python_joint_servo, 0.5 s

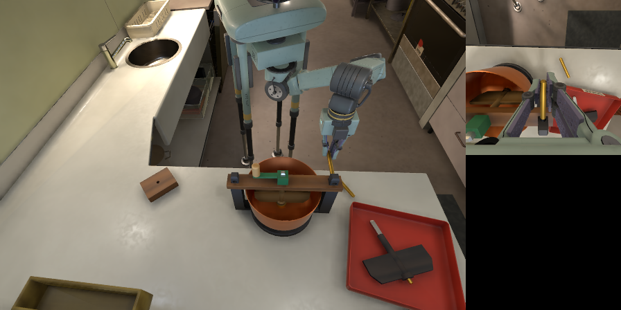R joints -47 115 65 86 65 114 148, 698 -10 1085, 0 0 -100, 30 95 0, 11. Torso joints 587. Base. Camera 1110 -326 1672, -63 4 -77, 21 97 -12
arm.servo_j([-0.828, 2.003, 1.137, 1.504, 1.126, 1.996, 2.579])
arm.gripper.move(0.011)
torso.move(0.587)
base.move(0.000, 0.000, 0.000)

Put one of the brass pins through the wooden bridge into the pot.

arm.servo_j([-0.741, 2.008, 1.189, 1.382, 1.175, 1.998, 2.635])
arm.gripper.move(0.007)
